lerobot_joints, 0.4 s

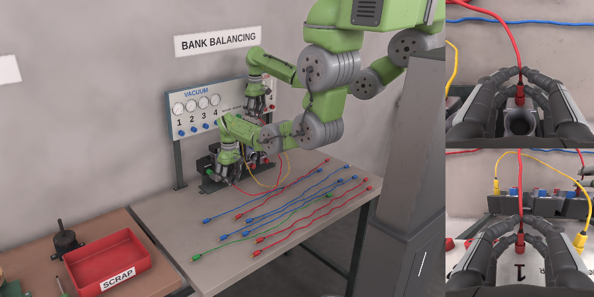R joints -12 40 33 31 50 -134 -32, 641 -73 1058, -1 0 -100, -7 100 0, 1, tips 19 -5 148, 18 12 148, -18 13 146, -18 -10 145. L joints -5 4 45 37 33 -105 -52, 535 157 851, -1 0 -100, 1 100 0, 1, tips 18 9 148, 18 -8 148, -18 -10 146, -18 13 146. Torso joints 820. Base. Camera -444 888 1590, 73 -52 -43, -59 -81 -3
{"right_j1.pos": -12.4, "right_j2.pos": 40.2, "right_j3.pos": 33.4, "right_j4.pos": 30.9, "right_j5.pos": 49.5, "right_j6.pos": -133.7, "right_j7.pos": -32.0, "right_grip.pos": 1, "right_thumb_x.pos": 19.0, "right_thumb_y.pos": -5.5, "right_thumb_z.pos": 147.7, "right_index_x.pos": 18.4, "right_index_y.pos": 11.8, "right_index_z.pos": 148.2, "right_middle_x.pos": -18.4, "right_middle_y.pos": 12.6, "right_middle_z.pos": 145.8, "right_ring_x.pos": -18.4, "right_ring_y.pos": -10.2, "right_ring_z.pos": 145.3, "left_j1.pos": -5.0, "left_j2.pos": 4.3, "left_j3.pos": 45.2, "left_j4.pos": 36.5, "left_j5.pos": 33.4, "left_j6.pos": -105.3, "left_j7.pos": -52.2, "left_grip.pos": 1, "left_thumb_x.pos": 18.4, "left_thumb_y.pos": 9.1, "left_thumb_z.pos": 147.9, "left_index_x.pos": 18.4, "left_index_y.pos": -7.9, "left_index_z.pos": 148.4, "left_middle_x.pos": -18.4, "left_middle_y.pos": -9.9, "left_middle_z.pos": 146.1, "left_ring_x.pos": -18.4, "left_ring_y.pos": 12.8, "left_ring_z.pos": 146.0, "t1.pos": 820.0, "forward.pos": 0.0, "left.pos": 0.0, "turn_left.pos": 0.0}

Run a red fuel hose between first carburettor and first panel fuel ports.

{"right_j1.pos": -12.3, "right_j2.pos": 40.1, "right_j3.pos": 33.7, "right_j4.pos": 31.0, "right_j5.pos": 49.5, "right_j6.pos": -133.6, "right_j7.pos": -32.1, "right_grip.pos": 0, "right_thumb_x.pos": 18.3, "right_thumb_y.pos": 20.3, "right_thumb_z.pos": 131.3, "right_index_x.pos": 18.4, "right_index_y.pos": -25.2, "right_index_z.pos": 123.7, "right_middle_x.pos": -18.4, "right_middle_y.pos": -19.9, "right_middle_z.pos": 126.8, "right_ring_x.pos": -18.4, "right_ring_y.pos": 20.4, "right_ring_z.pos": 126.5, "left_j1.pos": -4.9, "left_j2.pos": 3.4, "left_j3.pos": 45.9, "left_j4.pos": 37.4, "left_j5.pos": 33.4, "left_j6.pos": -105.1, "left_j7.pos": -52.3, "left_grip.pos": 0, "left_thumb_x.pos": 18.4, "left_thumb_y.pos": -16.9, "left_thumb_z.pos": 132.0, "left_index_x.pos": 18.4, "left_index_y.pos": 29.1, "left_index_z.pos": 122.9, "left_middle_x.pos": -18.4, "left_middle_y.pos": 22.0, "left_middle_z.pos": 125.7, "left_ring_x.pos": -18.4, "left_ring_y.pos": -20.2, "left_ring_z.pos": 126.5, "t1.pos": 820.4, "forward.pos": 0.2, "left.pos": 0.0, "turn_left.pos": 0.0}
